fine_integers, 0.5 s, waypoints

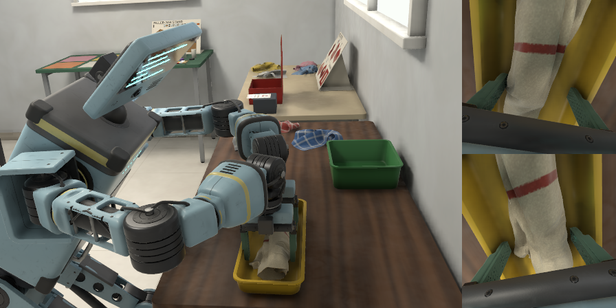R 550 -183 27, 2 0 -100, 100 -7 2, 94. L 556 -49 26, 3 1 -100, -100 7 -2, 94. Base. Camera 607 -1151 645, -13 93 -35, 99 11 -6
54956,-18298,2703,22855,21323,202,9413,55551,-4948,2569,-21201,22835,-146,9450,0,0,0

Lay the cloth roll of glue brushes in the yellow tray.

50097,-17974,2791,22425,21980,62,9415,50532,-4699,2767,-21760,22540,-19,9455,1,-2,0
